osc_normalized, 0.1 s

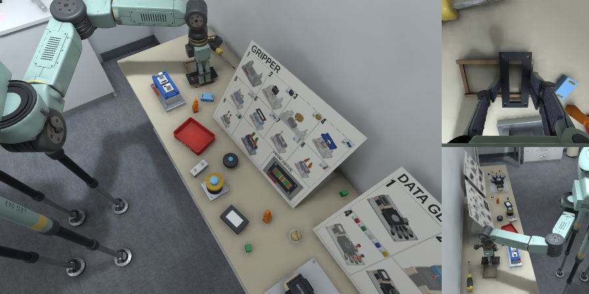R 698 296 35, 0 0 -100, 15 -99 0, 55. Base. Camera 593 -457 784, 12 48 -87, 97 -23 0

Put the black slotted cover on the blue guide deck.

[-0.063, -0.030, 0.115, 0.001, 0.000, -0.166, 0.29, 0.000, 0.000, 0.000]
